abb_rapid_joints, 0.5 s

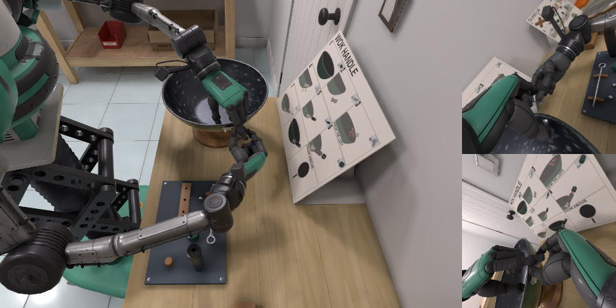R joints 3 25 4 96 102 -55 27, 495 -175 157, 4 100 5, 96 -2 -27, 11, tips 16 29 125, 15 64 125, 7 45 63, -10 43 56, -22 42 51. L joints 69 19 -78 95 56 -46 15, 475 -151 157, 11 -20 -97, -47 85 -23, 54, tips 15 0 124, 15 -93 127, 6 -43 75, -10 -40 66, -21 -39 60. Torso joints 304. Base. Camera 341 -604 646, 17 60 -78, 96 -29 -1
T_ROB_R: MoveAbsJ [3.0,25.4,3.9,96.1,102.1,-54.6,27.3], vmax, fine, tool0;
T_ROB_R: g_MoveTo 10.6;
T_ROB_R: Set_thumb [16.4,28.8,124.5];
T_ROB_R: Set_index [15.2,63.9,125.4];
T_ROB_R: Set_middle [6.7,44.9,63.0];
T_ROB_R: Set_ring [-10.5,42.8,55.8];
T_ROB_R: Set_little [-21.9,41.8,51.0];
T_ROB_L: MoveAbsJ [69.4,18.8,-77.8,94.7,55.6,-46.4,15.2], vmax, fine, tool0;
T_ROB_L: g_MoveTo 53.5;
T_ROB_L: Set_thumb [15.3,0.3,124.3];
T_ROB_L: Set_index [15.2,-92.9,127.2];
T_ROB_L: Set_middle [6.4,-43.5,74.6];
T_ROB_L: Set_ring [-10.0,-40.4,66.4];
T_ROB_L: Set_little [-20.8,-39.1,59.7];
Set_torso [304.2];
Set_base [0.0,0.0,0.0];

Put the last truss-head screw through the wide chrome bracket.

T_ROB_R: MoveAbsJ [3.0,25.4,3.9,96.1,102.2,-54.7,27.3], vmax, fine, tool0;
T_ROB_R: g_MoveTo 0.0;
T_ROB_R: Set_thumb [21.3,65.8,107.5];
T_ROB_R: Set_index [22.4,27.5,107.0];
T_ROB_R: Set_middle [6.7,45.0,63.0];
T_ROB_R: Set_ring [-10.7,43.1,55.4];
T_ROB_R: Set_little [-21.3,40.9,51.8];
T_ROB_L: MoveAbsJ [69.2,18.8,-77.9,94.5,55.4,-46.1,15.1], vmax, fine, tool0;
T_ROB_L: g_MoveTo 51.0;
T_ROB_L: Set_thumb [15.1,-3.9,124.5];
T_ROB_L: Set_index [15.2,-93.2,125.5];
T_ROB_L: Set_middle [5.4,-43.5,74.6];
T_ROB_L: Set_ring [-9.9,-40.3,66.2];
T_ROB_L: Set_little [-21.2,-39.1,60.1];
Set_base [0.0,0.2,0.0];
